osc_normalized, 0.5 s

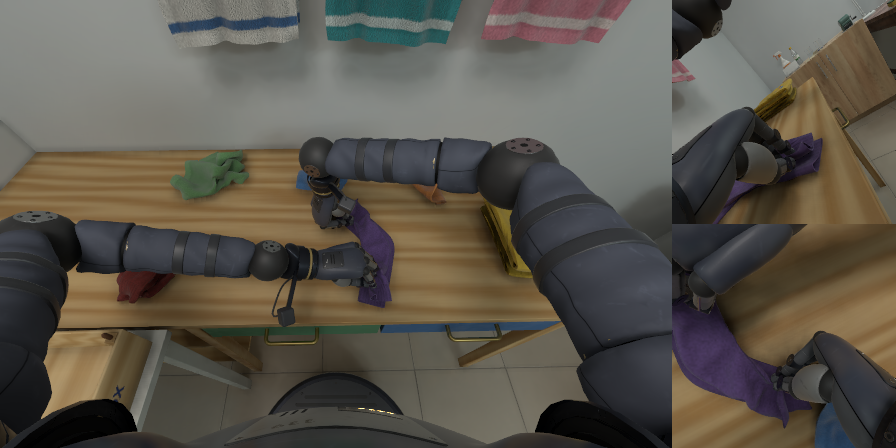R 534 -30 804, 33 -62 -71, -33 63 -71, 0, tips 16 44 125, 22 50 126, 8 52 128, -12 47 121, -28 49 110. L 365 -70 805, 6 -53 -85, -9 84 -53, 0, tips 15 -41 125, 21 -53 126, 2 -47 125, -12 -47 121, -28 -49 109. Base. Head 0 54. Camera 123 0 1357, 58 0 -81, 0 -100 0

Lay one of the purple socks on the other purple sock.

[0.024, 0.063, 0.003, 0.057, 0.030, 0.203, 1.00, 0.000, 0.000, 0.000, 0.000, 0.000, 0.000, 0.000, 0.000, 0.000, 0.000, 0.000, 0.000, 0.000, 0.000, 0.000, -0.020, 0.050, 0.005, -0.001, 0.002, -0.171, 1.00, 0.000, 0.000, 0.000, 0.000, 0.000, 0.000, 0.000, 0.000, 0.000, 0.000, 0.000, 0.000, 0.000, 0.000, 0.000, 0.000, 0.000, 0.000, 0.000, 0.000]
